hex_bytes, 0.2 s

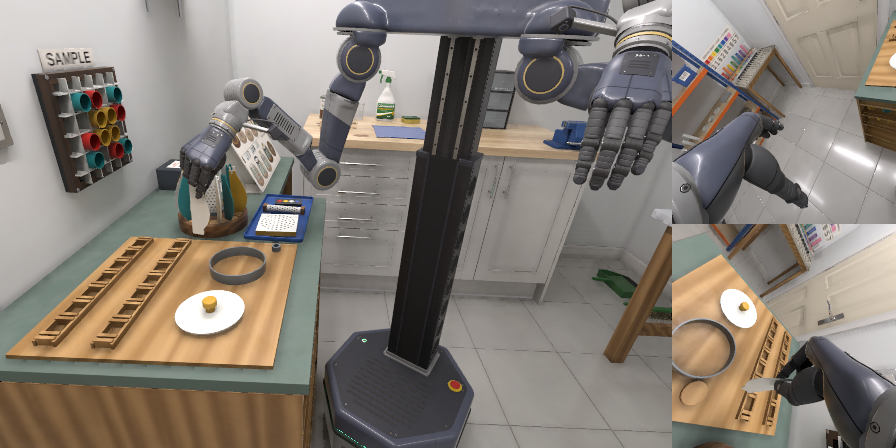R -281 308 749, -37 93 3, -17 -3 -98, 0, tips 15 38 124, 17 51 126, 6 45 63, -10 44 56, -22 42 50. L 335 126 462, 0 100 0, 55 0 83, 96, tips 15 12 123, 21 -106 124, 4 -106 125, -13 -107 122, -28 -104 102. Base. Camera 485, 2 44 90, 100 -5 0

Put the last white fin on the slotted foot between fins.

9146217648197BA85EFFF8008008008008008008008008008008008008008008007FB7FE802800800800000800800800800800800800800800800800800800800800800800800
